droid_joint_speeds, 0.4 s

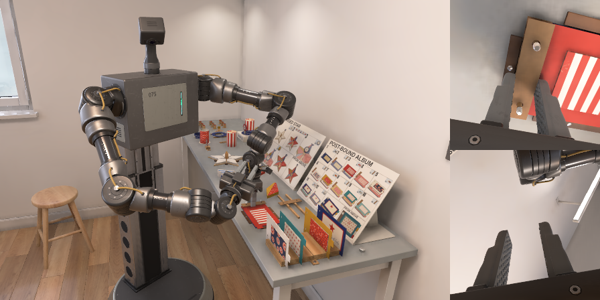R joints 51 18 -58 70 -33 59 59, 541 35 288, -23 91 35, -92 -32 24, 32. L joints 83 31 -119 114 -62 -18 50, 410 226 27, 0 0 -100, 87 -50 0, 23. Torso joints 794. Base. Camera 1195 -789 731, -64 69 -34, 73 69 1

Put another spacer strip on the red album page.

[0.00, 0.00, 0.00, 0.00, 0.00, 0.00, 0.00, 0.71, 0.01, -0.03, -0.08, -0.03, 0.08, 0.00, -0.01, 1.00, -0.001, 0.000, 0.000, 0.000]
